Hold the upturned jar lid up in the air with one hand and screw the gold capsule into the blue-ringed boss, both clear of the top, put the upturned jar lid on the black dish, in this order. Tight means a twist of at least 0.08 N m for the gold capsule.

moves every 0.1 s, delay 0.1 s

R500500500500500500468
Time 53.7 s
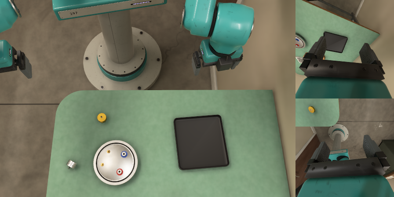C570 R411661324501600500402501482094 L544681339500600500598500518094

R504504498500501500500
R511510496500502500500
R522520493500504500500
R533530490500507501500
R541537488499509501500
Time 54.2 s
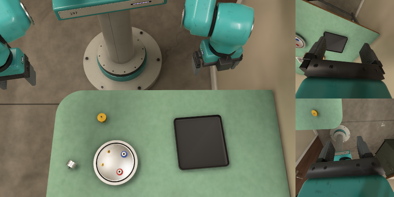C570 R418667321500600500401500487062 L544681339500600500598500518094

R544540489499509500500
R546543492500509500500
R546544495500509500500
R545544498499509499500
R544544500499509499500
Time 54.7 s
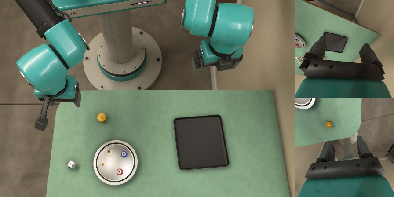C570 R440688317499600500400499502062 L544681339500600500598500518094

R540543502500508499500
R533542503500506500500
R520533503500504500500
R510527502500502499500
R504517500
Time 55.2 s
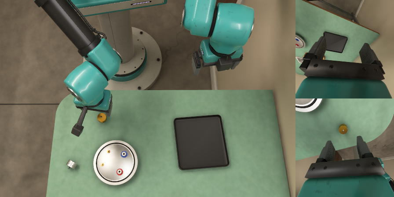C570 R460712318499600501401499516062 L544681339500600500598500518094

R501509500
R500504500
hold
hold
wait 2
R499502499500500500460
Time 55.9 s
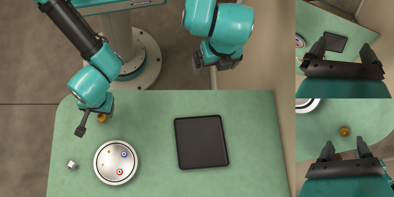C570 R460716318500600500401500516062 L544681339500600500598500518094

R499506498500500500460
R499511496500500500460
R499514495500500500468
R499515496
R500514497
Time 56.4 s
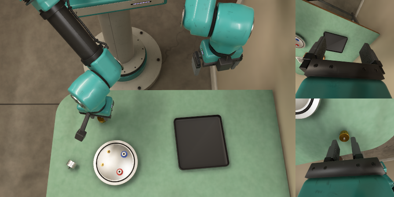C570 R459721316500600500401500516029 L544681339500600500598500518094

R500510498
R500507499
R500504500
hold
hold
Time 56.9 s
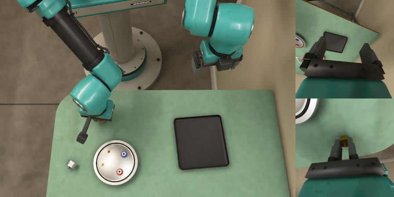C570 R459725315500600500401500516020 L544681339500600500598500518094

R500500500500500500480
hold
hold
hold
hold
hold
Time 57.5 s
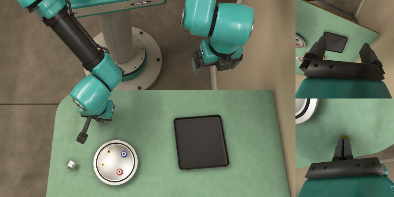C570 R459725315500600500401500516004 L544681339500600500598500518094

hold
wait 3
R500493500 L497502498501495502468
R500485501 L493505496503490504500
R499474506501500500500 L488509492506482506500
R496468511503500498500 L482511489508475509500
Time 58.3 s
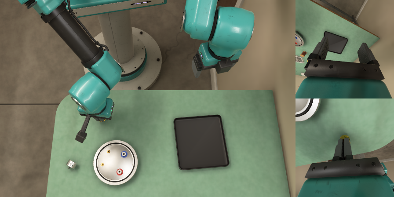C570 R459721316500600500401500516004 L542682338496600503596503529078

R494477518508501494500 L478512488509472510500
R492491524514501490500 L476512486511471511500
R494505526520500483500 L473513485513471511500
R499513525522500477500 L472511485514472511500
R505512520520501473500 L471510484515472511500
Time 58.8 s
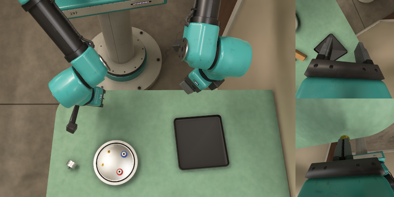C570 R457714326516597519402513518004 L530688332475596514570508571062

R511505514516502470500 L470509483516472511500
R515498507511503467500 L468509483518473512500
R516492500507505466500 L468507483520474512500
R516487491502507467500 L468505483520476511500
R514483483499509466500 L466504481522477512500
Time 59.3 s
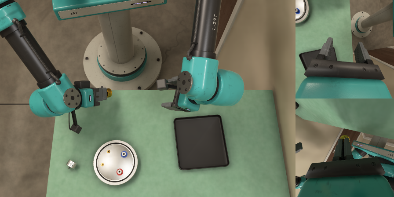C570 R464714332569562538428562530004 L512693322444579523520486597062

R511479476495511467500 L467503481523479512500
R507477471493513469500 L468502481524481512500
R502474466490515471500 L467499482526482513500
R497475463489517473500 L469498482527484513500
R493477464489517476500 L470497482527487513500
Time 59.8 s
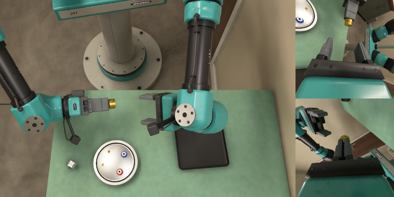C570 R468701317598516513480594529004 L493694311419552528493444582062

R491480468490515481500 L470497483527489513500
R492486478492511488500 L471497487523492512500
R495494488496506493500 L474497491517495509500
R498498495 L478499496510497505500
L484500499
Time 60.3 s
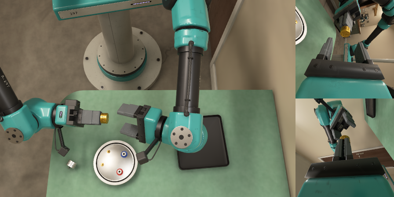C570 R464693304599492493510598517004 L478693304407523530496414552062

L491501500
L496501500
hold
hold
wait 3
L498501501500500500482
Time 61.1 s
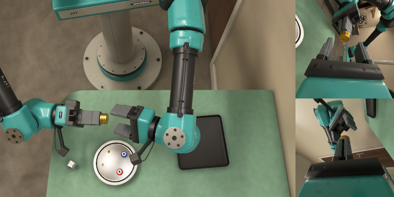C570 R464693304599492493510598517004 L475693304407522530496414551062

L495502502
L490502502
L487503503
L486503503
L488502502
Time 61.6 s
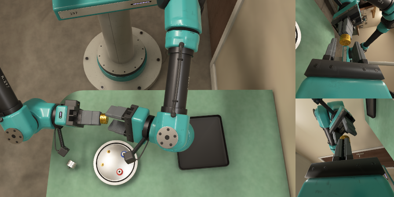C570 R464693304599492493510598517004 L470694306407522530496414550044

L490501501
L493501500
L496501500
hold
hold
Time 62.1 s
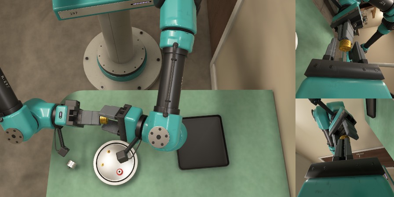C570 R464693304599492493510598517004 L466695306407522530496414551044

L500500500500500500460
L500500500500500500460
L500500500500500500460
L500500500500500500465
hold
hold
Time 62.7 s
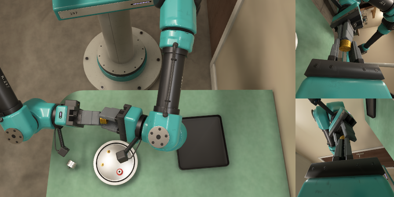C570 R464693304599492493510598517004 L466695306407522530496414551029

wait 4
R500500500499500500540
R500500500499500500540
R500500500500500500540
R500500500501500500540
R500500500500500500540
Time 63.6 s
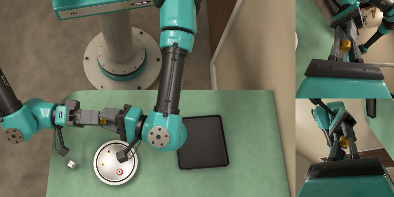C570 R464693304599492493510598516024 L466695306407522530496414551029

R500500500500500500540
R500500500500500500540
R500500500500500500540
R500500500500500500534
hold
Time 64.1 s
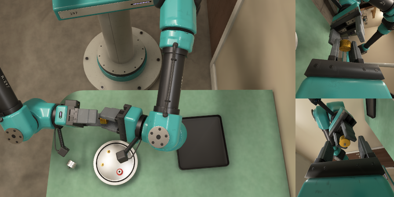C570 R464693304599492493510598517073 L466695306407522530496414551029

hold
hold
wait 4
R499500500
R496500500 L501500500
R493500498499503500500 L504500500500500499500
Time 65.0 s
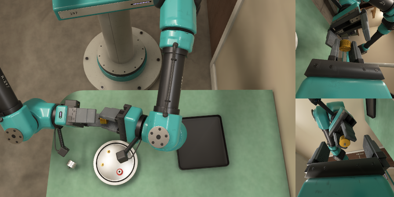C570 R464693304599492493510598517094 L466695306407522530496414551029

R491499495498507499500 L510500500500501497500
R495497490497513499500 L515502501500502492500
R502494483496521500500 L519505503499503484500
R507495478496527503500 L520506504497504476500
R507499477497530507500 L522505504496505470500
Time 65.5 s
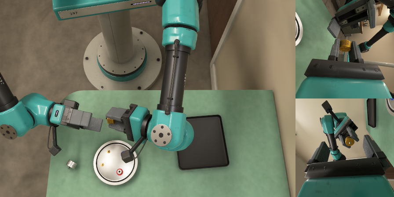C570 R462692300596490473513599510094 L472696307412534532486415551029

R503505479501531511500 L524502502494505467500
R498512484505529514500 L527497498493504467500
R495520491509526517500 L530490494491503466500
R492525498512522518500 L532483491489503466500
R493527502512516515500 L530478490489502468500
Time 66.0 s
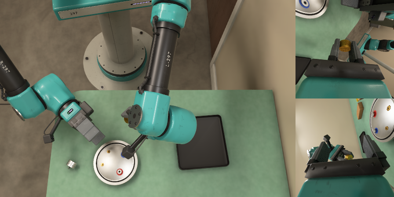C570 R463696290568511428496599512094 L487695306448580530447442562029

R496527502509510510500 L526477489489502472500
R498522501505505506500 L520480490491502479500
R500515500 L512486493493501487500
R501507500 L506493497497500494500
hold
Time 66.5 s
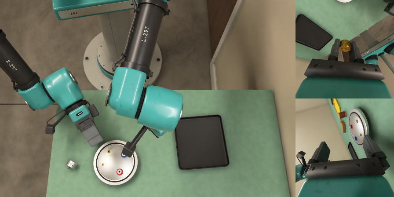C570 R460709290551532420482595527094 L499685301489598515431481570029

hold
L500500500
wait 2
R500503498
R500507497
R500511497
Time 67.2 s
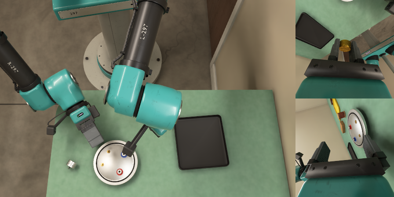C570 R461710289551532420482595527094 L500684301491598515431483570029

R500513497
R500511497
R501508497
R502505496
R503502495
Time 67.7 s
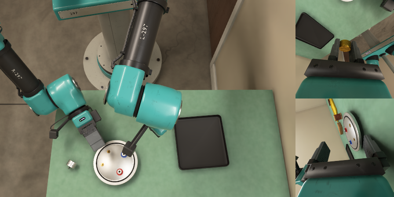C570 R461715288551532420482595527094 L500684301491598515431483570029

R504500494
R504500494
R503500495
hold
R501500499
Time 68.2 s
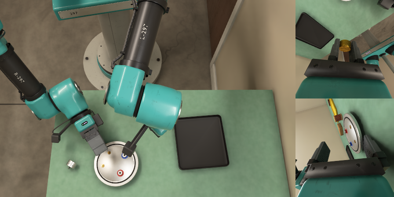C570 R463716285551532420482595527094 L500684301491598515431483570029

hold
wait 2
R500499500501500500497
R500498500501499500486
R501497500501497499500
R501497499501494498487
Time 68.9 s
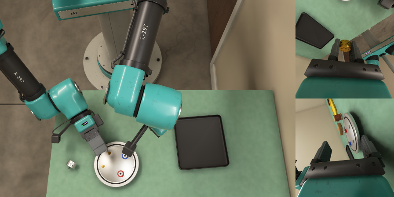C570 R463716285552533421482594528080 L500684301491598515431483570029

R501498499502489497500
R501500499503486496487
R501501498504484496500
R501502498504484495486
R501502498504483495500
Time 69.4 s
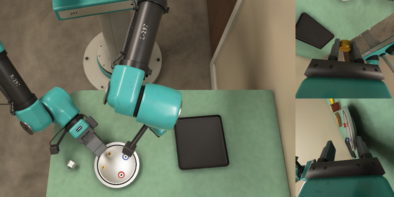C570 R464715285571532438482594528055 L500684301491598515431483570029

R502503499504481495485
R503502499504481495500
R503503500505481494484
R502502500504482495500
R502503500503485496484
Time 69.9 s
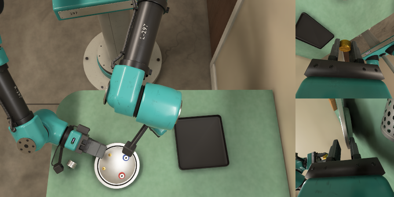C570 R465717285591527470482594529024 L500684301491598515431483570029

R502502500502491497500
R501502500501495498485
hold
hold
hold
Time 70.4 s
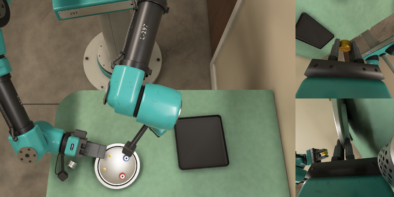C570 R465717285595524482482594528008 L500684301491598515431483570029

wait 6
R500496500
R500491500
R501483501499498500500
R502479504497496500500
R504478508494492500500
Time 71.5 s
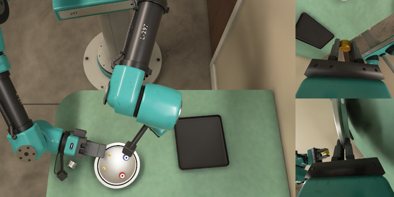C570 R466714285595525483480594529008 L500684301491598515431483570029

R506480512492488500500
R508483516490485500500 L496502500501497500500
R507484518489484500500 L491505500502492500500
R505486517490484501500 L485510499504486500500
R504487515492486501500 L480514499505482501500
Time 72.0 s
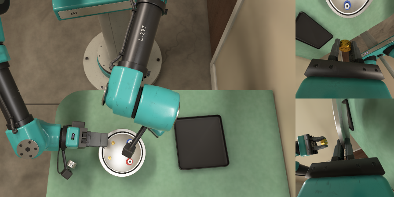C570 R469704292597526502474596509008 L498685301490598516427482566029

R502492509494491500500 L481518500504485501500
R501495505497495499500 L486518500503491500500
R501498502499498499500 L492516499502495500500
L496512499
L499506500
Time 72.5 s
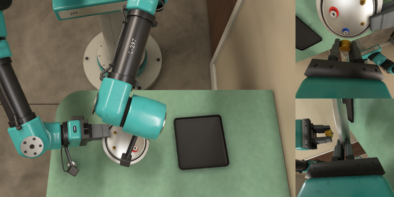C570 R470700297595528514472596496008 L489694301485597520415478547029

hold
hold
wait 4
L499501500
L499503499
L499507499
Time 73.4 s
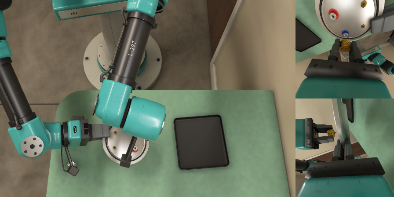C570 R470700297595528514472596496008 L489696301485597519414478547029

L499509500
L498508500
L498507499
L498506499501501500500
L499504500
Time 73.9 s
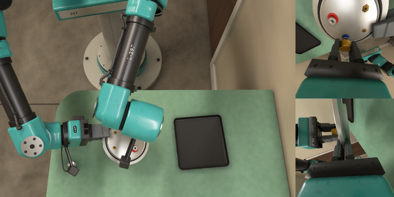C570 R470700297595528514472596496008 L488699300485597519414478547029

L499502500499504500500
L500501500497509500500
L500501500495515499500
L500501500494521499500
L500501500492526499500
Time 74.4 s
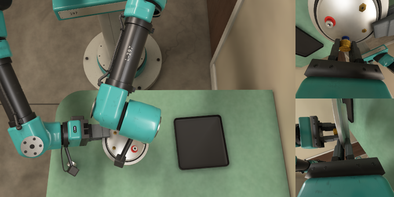C570 R470700297595528514472596496008 L488701300487597519420479556029

L500501499491530499500
L500500499489536498500
L500501499488540498500
L500500499488542498500
L499501499488543498500
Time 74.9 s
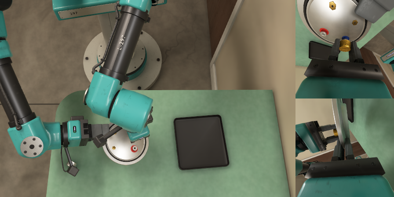C570 R470700297595528515472596496008 L488701299497600504470496595029

L499500500487544498500
L499500500488543498500
L499500500489542498500
L499501500488543498500
L499501500488543498500
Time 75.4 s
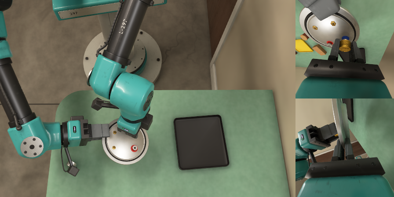C570 R470700297595528515472596497008 L488701299495598482549518585029

L499500501489543498500
R500498499499501499500 L498500501490540498500
L498500501490539498500
L499501501490537498500
L499501501490536498500
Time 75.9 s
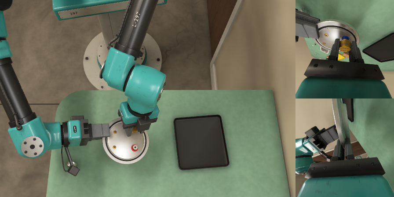C570 R470700297595528515472596496008 L487700298478593470593529521029

L499501501490535497500
L499501501491534497500
L499501501490536498500
L500501501490537498500
L500501501490538497500
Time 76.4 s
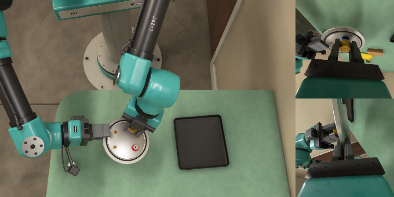C570 R470700297595528515472596496008 L487700299461588472585523453029

L500501501489540497500
L500501502488542498500
L500501502488543498500
L500501501488542498500
R498499499 L501502501488542498500
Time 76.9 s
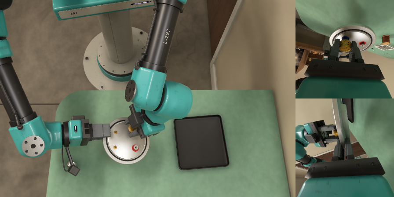C570 R470700297595528514472596496008 L486700299448585489527504404029

L501502501488543498500
L502501501488542498500
L502501501488543498500
L502501501488542498500
L502502501488542498500
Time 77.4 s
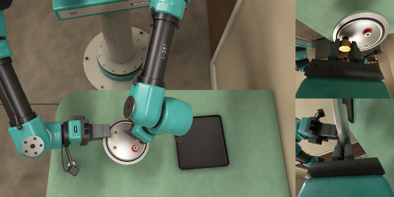C570 R470700297595528513472596497008 L486700300451586511449482416029

L502501501487543497500
L502501500488541497500
L502501500490535498500
L502502500493527498500
L501501500496516498500
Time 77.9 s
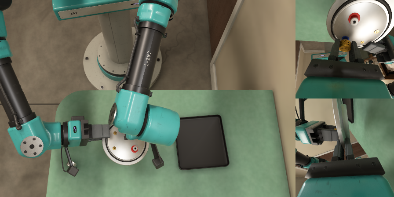C570 R470700297595528513472596497008 L487701300467592522407471479029

L500501500498507499500
hold
hold
hold
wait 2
L501501499501500499514
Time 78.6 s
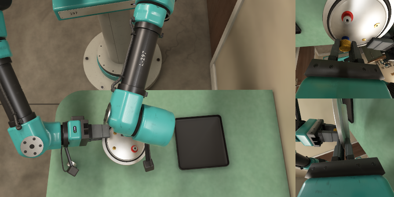C570 R470700297595528514472596496008 L487701300471593523404471496029

hold
hold
hold
L500500500500499500500
L499499500500497500500
